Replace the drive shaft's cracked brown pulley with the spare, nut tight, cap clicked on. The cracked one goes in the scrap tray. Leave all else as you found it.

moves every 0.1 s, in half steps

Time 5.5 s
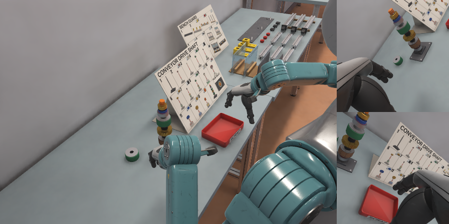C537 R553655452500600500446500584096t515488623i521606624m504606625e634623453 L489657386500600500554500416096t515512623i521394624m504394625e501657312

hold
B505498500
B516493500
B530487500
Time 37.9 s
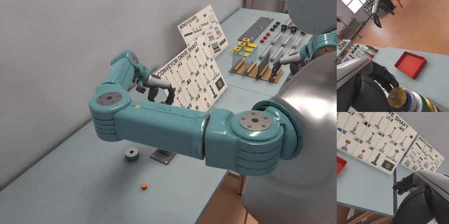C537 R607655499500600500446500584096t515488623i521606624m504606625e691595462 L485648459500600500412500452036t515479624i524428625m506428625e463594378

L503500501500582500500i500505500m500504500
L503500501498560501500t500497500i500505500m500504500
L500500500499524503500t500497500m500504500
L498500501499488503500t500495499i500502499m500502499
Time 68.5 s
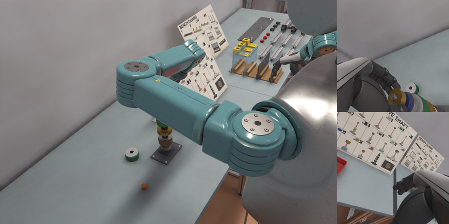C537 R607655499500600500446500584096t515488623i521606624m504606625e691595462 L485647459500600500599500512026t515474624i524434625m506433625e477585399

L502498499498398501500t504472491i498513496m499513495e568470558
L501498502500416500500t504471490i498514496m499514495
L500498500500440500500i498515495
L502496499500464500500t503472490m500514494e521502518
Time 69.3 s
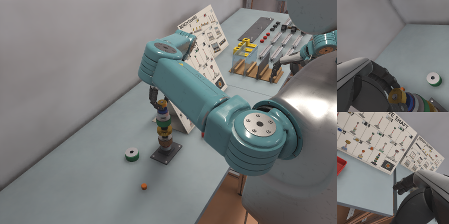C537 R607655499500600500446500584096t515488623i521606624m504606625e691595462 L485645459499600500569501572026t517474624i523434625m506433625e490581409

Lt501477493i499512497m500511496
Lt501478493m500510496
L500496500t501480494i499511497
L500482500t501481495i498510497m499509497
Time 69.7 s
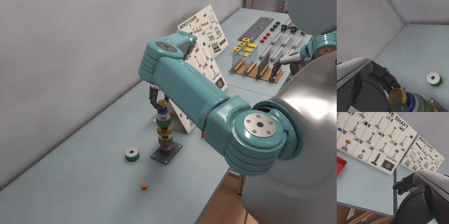C537 R607655499500600500446500584096t515488623i521606624m504606625e691596462 L485645459499600500569501572026t517474624i524434625m507433625e490580409

L500468500t501483495i498509497m499508497
L501460502
L501462502t501484496i499508498
L500474500m500507497
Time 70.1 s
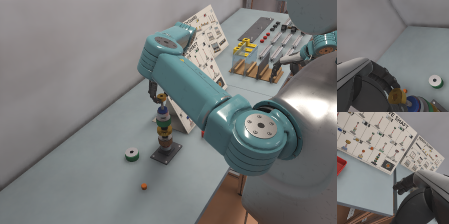C537 R607655499500600500446500584096t515488623i521606624m504606625e691595462 L486638459499600500569501572026t516474624i524433625m506433625e490576408

Lt500485496e504488502
hold
Lm500507498
hold
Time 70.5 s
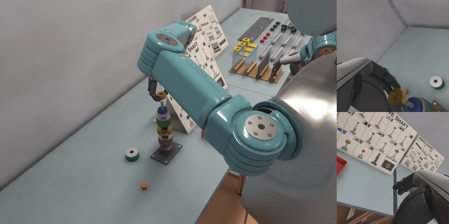C537 R607655499500600500446500584096t515488623i521606624m504606625e691596462 L485637459499600500569501572027t516475624i524434625m506433625e490575408

L492500491500502500500
L478500476500506500500
L459504455500514500500e456474457
L442512432500522500500e440462432
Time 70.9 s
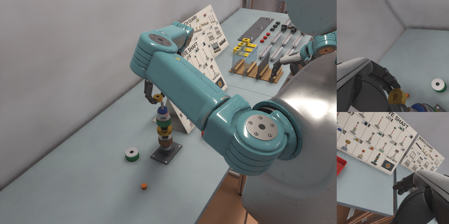C537 R607655499500600500446500584096t515488623i521606624m504606625e691596462 L482637455499600500572501570027t516475624i524434625m506433625e485572404

L434528419500530500500e428478418
L437550419499538498500e430500417
L444570434497548499500e438524426
L452586450497556499500
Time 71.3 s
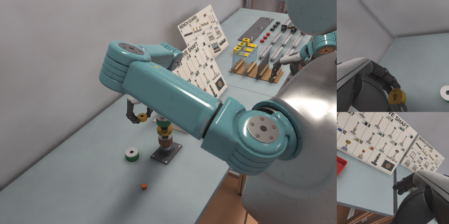C537 R607655499500600500446500584096t515488623i521606624m504606625e691595462 L469645440499600500586501550027t516475624i524433625m506433625e471572387

L457598463500560500500e452562436
L461604473500560500500t502486497e457574437
L467608481500558500500e467578441
L473610487500556500500e478578450
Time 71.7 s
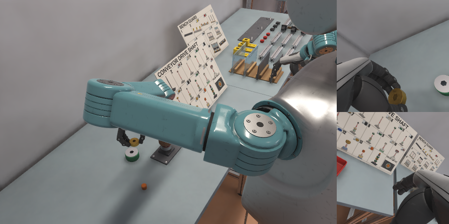C537 R607655499500600500446500584096t515488623i521606624m504606625e691595462 L459669432499600499600501504027t516475624i524434625m506433625e462586374

L476612492500548500500e488574467
L479614497500538500500e498576478
L485606498501530502500e504572488
L492592498501520502500
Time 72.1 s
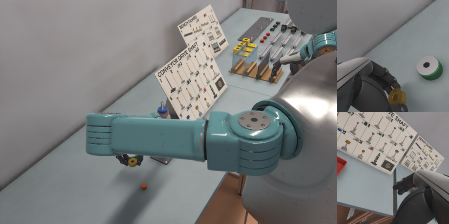C537 R607655499500600500446500584096t515488623i521606624m504606625e691595462 L455692430499600498597500474027t516475624i524434625m506433625e461601369

L496570500503512501500t500492498i499504499m500503499
L498548501t500500499i500501500m500501500
L498528501t500501500i500499500m500499500
L501510502500500500500t500501500i500498500m500498500
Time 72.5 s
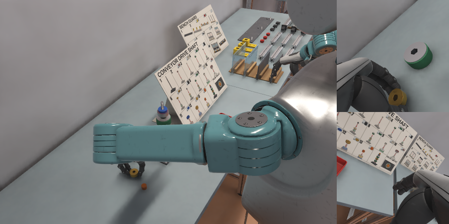C537 R607655499500600500446500584096t515488623i521606624m504606625e691595462 L455703430499600499595501469029t516477624i524433625m506433625e462608370

Lt500501500i500497500m500497500
Lt500502500i500497500m500497500
Lt500506500i500493500m500493500
Lt500505500
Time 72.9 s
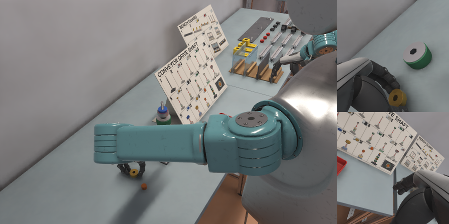C537 R607655499500600500446500584096t515488623i521606624m504606625e691595462 L455704431499600499595501469037t516480624i524428625m506428625e463608370

Li500495500
L500496500t499501500
L500478500t499506500i500494500m500494500
L501454502502502499500t499511500i500489500m500488500
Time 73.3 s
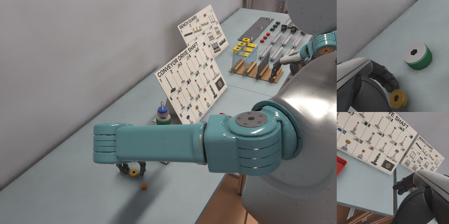C537 R607655499500600500446500584096t515488623i521606624m504606625e691595462 L455702431499600499595501469047t515484624i524423625m506422625e462607369

L508426509508512497500t500511500i500489500e482454469
L516406518515526493500e480442454
L528402532521540489500e481446441
L536410541525550484500e486458438
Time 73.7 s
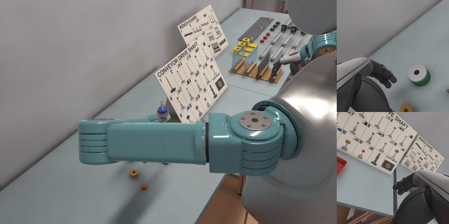C537 R607655499500600500446500584096t515488623i521606624m504606625e691595462 L458686434503600507590501457067t515494624i524412625m506412625e458597360

L543422549526554478500e492468450
L549430554527556476500e496470467
L559438562523550476500e499468498
L564446566518540479500
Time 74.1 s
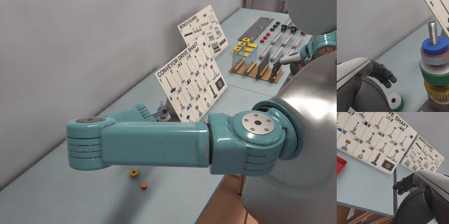C537 R607655499500600500446500584096t515488623i521606624m504606625e691595462 L470669446526594521564500423068t515495624i524412625m506412625e457590354

L564464559512526485500
L555484545506514491500t500496500i500502500m500503500
L545496530502506496500t500490500i500508500m500508500
L536500522t500487500i500512500m500512500
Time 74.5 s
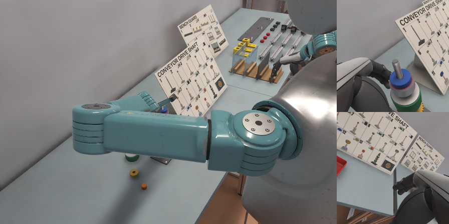C537 R607655499500600500446500584096t515488623i521606624m504606625e691595462 L482664456535591522553500415061t515491624i524415625m506415625e458589362

L520500513t500489500i500512500m500511500
Lt500497500i500501500m500501500
Lt502489499i499502500m500502499
Lt503481497i499505499m500506498
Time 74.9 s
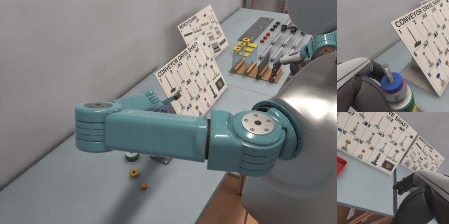C537 R607655499500600500446500584096t515488623i521606624m504606625e691595462 L485664458535591522553500415050t514485624i524420626m506421625e459590364

Lt503481497i499507499
L501490502t503479496i499511498m500511497
L501474502m500511498e501476502
L501448502e500460493
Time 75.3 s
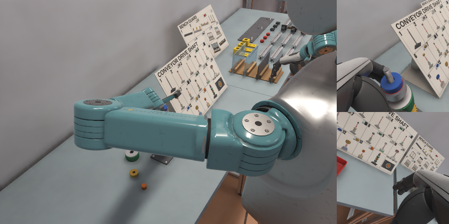C537 R607655499500600500446500584096t515488623i521606624m504606625e691596462 L485661458535591522553500415049t514485624i523421625m506422625e459588364

L501422502m500510498
L502406503
L504404502
L504414502
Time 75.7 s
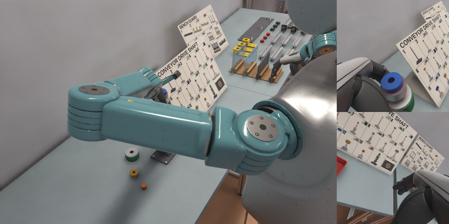C537 R607655499500600500446500584096t515488623i521606624m504606625e691595462 L485643458535591522553500415049t514485624i524421625m506422625e459578361

L500434500e506464491
L500458500e506470494
L500480500e503484498
Le501498502
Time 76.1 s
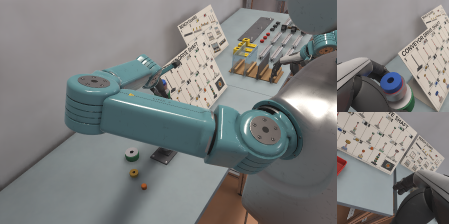C537 R607655499500600500446500584096t515488623i521606624m504606625e691595462 L485635458535591522553500415049t515485624i524421625m506422625e460572359

hold
hold
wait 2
L507492481
L518490462
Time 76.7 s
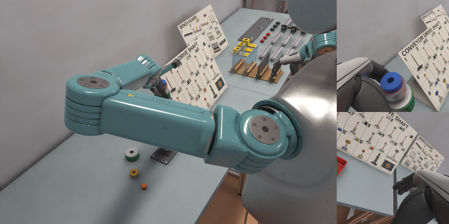C537 R607655499500600500446500584096t515488623i521606624m504606625e691595462 L485635457535591522553500415049t515485624i524421625m506422625e460573358

L529496441
L536512430
L536542430498500501500
L532572439e493538471
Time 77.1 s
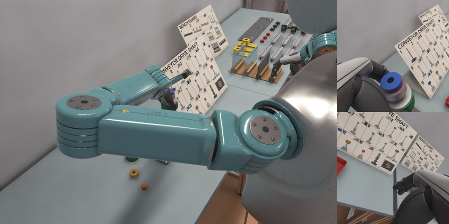C537 R607655499500600500446500584096t515488623i521606624m504606625e691595462 L492638443535591522553500415049t515485624i524421625m506422625e458577347

Re502502499 L524594452498502501500e494546487
L518602462497502502500e494552499
L516606469e497560507
L514608474498500501500e499560513
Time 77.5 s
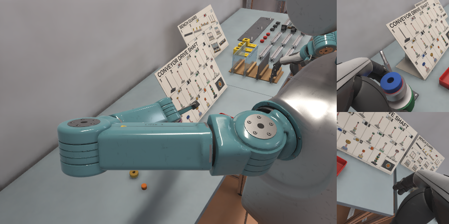C537 R607655499500600500446500584096t515488623i521606624m504606625e691596462 L496660435534592520553499415048t515485624i524421625m506422625e457588346

L510610479499500503500e502562518
L508612483e504566517
L506608487499500503500e508566521
L504606488e511566521
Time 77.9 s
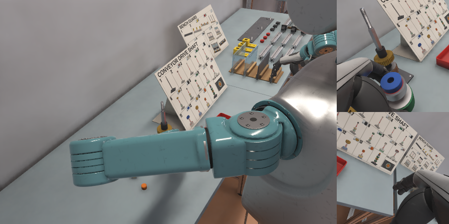C537 R607655499500600500446500584096t515488623i521606624m504606625e691596462 L498683431532593520553500415048t515485624i524421625m506422625e458602350

L503592493e512556519
L501576497t502484497i499508499m500507498
L499554498t501495500i500503500m500503500
L499534498t500501500i500499500m500499500
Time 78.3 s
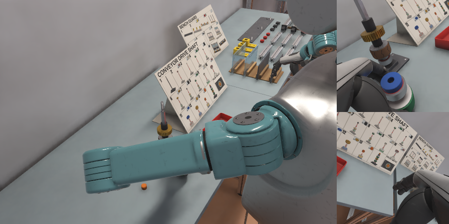C537 R607655499500600500446500584096t515488623i521606624m504606625e691596462 L499700430532593520553500415049t515485624i524420625m506422625e461612354

L500514500t500501500i500499500
Lt500501500i500498500m500498500
L499502498t500502500i500498500m500497500
Lt500506500i500494500m500494500
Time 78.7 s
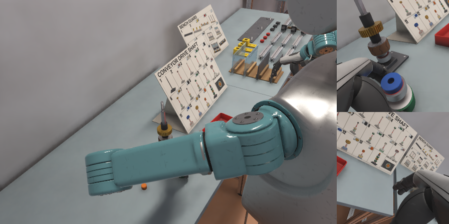C537 R607655499500600500446500584096t515488623i521606624m504606625e691596462 L499702430532593520553500415054t515487624i524418625m506419625e461614354

Lt500506500m500494500
Li500497500
hold
L498500501
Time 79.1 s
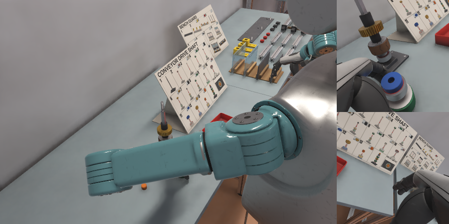C537 R607655499500600500446500584096t515488623i521606624m504606625e691596462 L498702430532593520553500415065t515493624i524413625m506414625e461614354

hold
hold
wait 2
Le504518481
Le509530466
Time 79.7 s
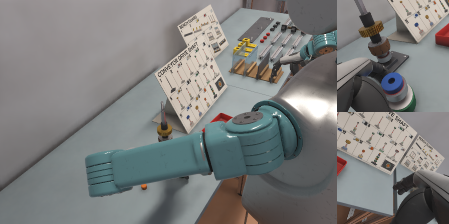C537 R607655499500600500446500584096t515488623i521606624m504606625e691596462 L498702430532593520553500415065t515493624i524413625m506413625e461615352

Le511534462
Le513532465
L500500500e514532467
Le516530469
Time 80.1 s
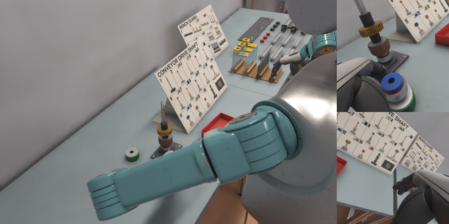C537 R607655499500600500446500584096t515488623i521606624m504606625e691596462 L498702430532593520553500415065t515493624i524413625m506413625e464622345

Le518532469
Le519532471
Le520532473
Le523532473
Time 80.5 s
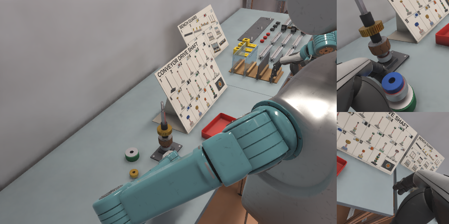C537 R607655499500600500446500584096t515488623i521606624m504606625e691596462 L498702430532593520553500415065t515493624i524413625m506413625e468628339

Le524532475
Le520524483
hold
hold
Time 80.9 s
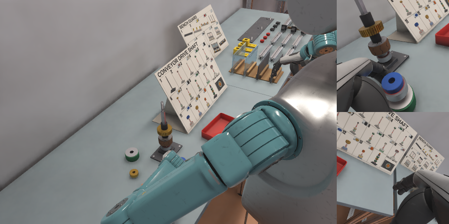C537 R607655499500600500446500584096t515488623i521606624m504606625e691595462 L498702430532593520553500415065t515493624i524413625m506413625e471633335

hold
L500482500t500503500i500497500m500497500
L500460500
L491434501499500503500t500502500
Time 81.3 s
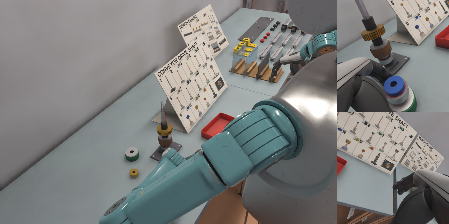C537 R607655499500600500446500584096t515488623i521606624m504606625e691595462 L498698430532593520553500415069t515495624i524411625m506411625e470631335

L479420501
L457418506498500504500
L436428515496500505500
L422444531494500506500
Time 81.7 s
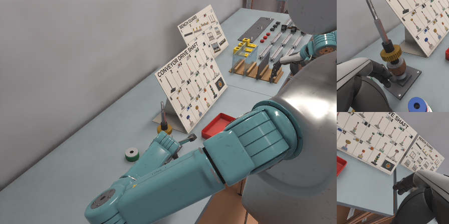C537 R607655499500600500446500584096t515488623i521606624m504606625e691595462 L490682432529594518553501415070t515496624i524411625m506411625e465622334

L419460545494500506500
L431472563494500506500
L450482575497500507500
L483492577499500506500
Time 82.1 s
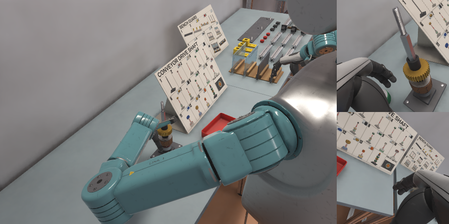C537 R607655499500600500446500584096t515488623i521606624m504606625e691596462 L475676444525596515553499415070t515496624i524411625m506411625e463620344

L512498571498500504500e508516571
L532498553e509514558
L538498537t500497500i500503500m500503500e510514541
L538500526t500492500i500509500m500508500
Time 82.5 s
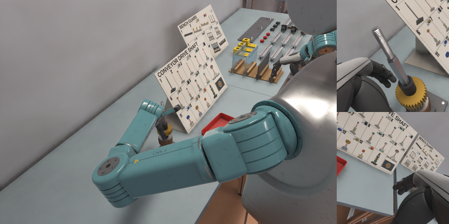C537 R607655499500600500446500584096t515488623i521606624m504606625e691596462 L480675455523596513553499415069t515495624i524411625m506411625e465623356

L532500520t500488500i500512500m500512500
L518500510t500489500i500511500m500512500
Lt500498500i500501500m500501500
L503502501t502492499i499503500m500501499
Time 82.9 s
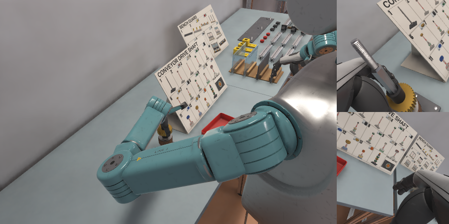C537 R607655499500600500446500584096t515488623i521606624m504606625e691596462 L484675458523596514553499415053t514488625i524420626m506421626e466625360

Lt503484498i499507499m500504498
Lt503481497i499509499m500507498
Lt503480497i499512498m500510498
L501490502i499512498
L501472502
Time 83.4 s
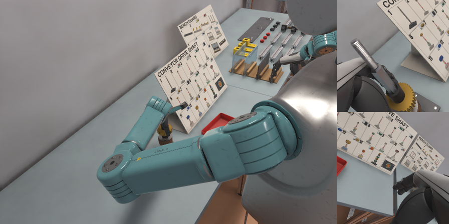C537 R607655499500600500446500584096t515488623i521606624m504606625e691596462 L484674458523596513553499415050t514486624i524421625m506422625e466625360

L501444502t504480497
L501420502
L501406502
L504402502
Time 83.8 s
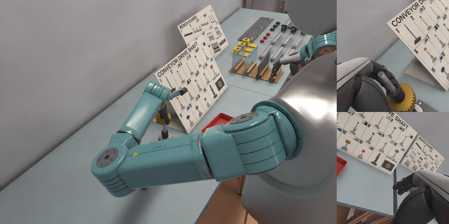C537 R607655499500600500446500584096t515488623i521606624m504606625e691596462 L484659458523596514553499415050t514486624i524421625m506422625e464620360

L504400502e487456513
L502400503e488454515
L502410503e490460514
L501432502
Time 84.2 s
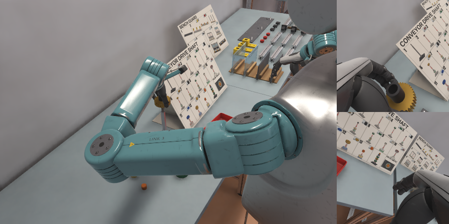C537 R607655499500600500446500584096t515488623i521606624m504606625e691595462 L485640458523596514553500415050t515486624i524421625m506423625e462611363

L500454500
hold
L500492500
hold
hold
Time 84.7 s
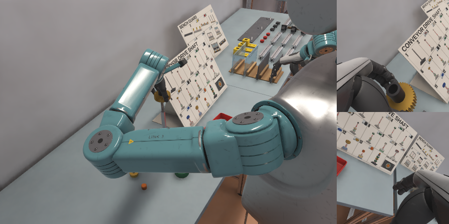C537 R607655499500600500446500584096t515488623i521606624m504606625e691596462 L485636458523596514553499415050t516486624i524421625m506423625e461609364

L497496481
L494496457
L489504431
L488518415t501479497m500507499
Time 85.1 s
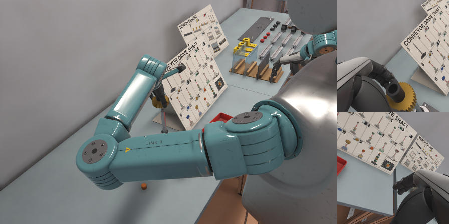C537 R607655499500600500446500584096t515488623i521606624m504606625e691595462 L483637448523596514553500415050t516486624i524421625m506423625e460608356

L485546417
L482572431
L480592451498500501500
L480600465
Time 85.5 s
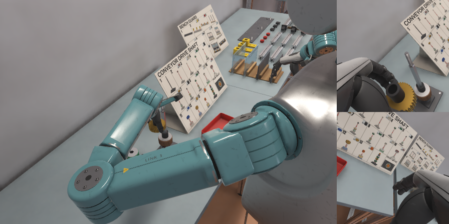C537 R607655499500600500446500584096t515488623i521606624m504606625e691595462 L479653435522596514553500415050t515486624i524420625m506422625e460609338

L482606476497500499500
L484608482e509522485
L485608488e510526496
L489606490
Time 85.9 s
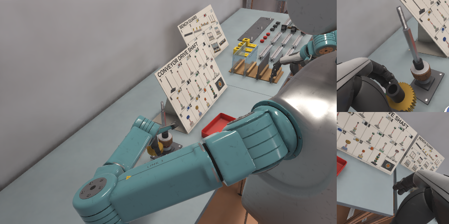C537 R607655499500600500446500584096t515488623i521606624m504606625e691595462 L476677431523597513553498415050t515486624i524420625m506422625e462614334

L493608493
L492606495498500501500
L496592498
L499572498501500502500t501485498i499509500m500506499
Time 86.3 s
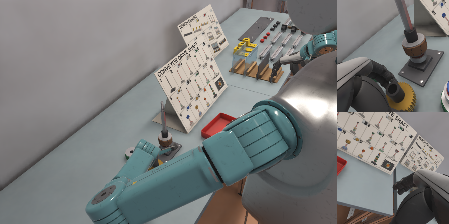C537 R607655499500600500446500584096t515488623i521606624m504606625e691596462 L475696431523597512552498415050t515486624i524420625m506422625e466624336

L500550500t500495500i500503500m500502500
L500532500t500501500i500499500m500499500
L500514500t500501500m500499500
Lt500501500i500498500m500498500
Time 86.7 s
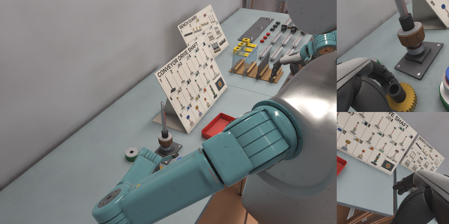C537 R607655499500600500446500584096t515488623i521606624m504606625e691595462 L475704431522597513553499415054t515488625i524418625m506421626e468628337

Lt500502500i500498500m500497500
Lt500505500i500494500m500494500
Lt501507500i500494500m500491500
Lt501505500i500496500m501491500
Lt500502500m501493500
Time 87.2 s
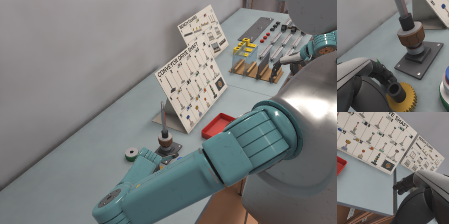C537 R607655499500600500446500584096t515488623i521606624m504606625e691596462 L475704430522597513553499415067t515494625i524412625m506412626e468628337

L500492500m501495499
L500474500m500498499
L499454510502500499500m500502500
L498440523504500495500
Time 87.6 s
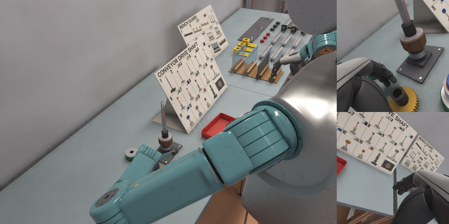C537 R607655499500600500446500584096t515488623i521606624m504606625e691596462 L475698431522597513553499415069t515495625i524412625m507409625e467626337

L498440544505500490500m500503501e486478523
L495452570509500485500m500502500e489488545
L499472584511500484500m500501500
L513490587510500486500
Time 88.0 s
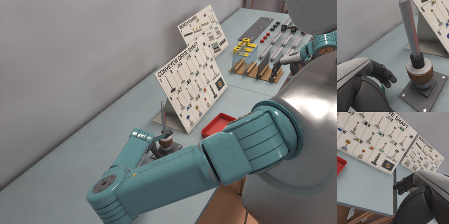C537 R607655499500600500446500584096t515488623i521606624m504606625e691596462 L474689442530594518553499415068t515495625i524412625m507412625e465623345

L527498573508500490500
L538500549506500494500
L538500530t500496500i500505500m500506500
L536502522t500490500i500511500m500511500
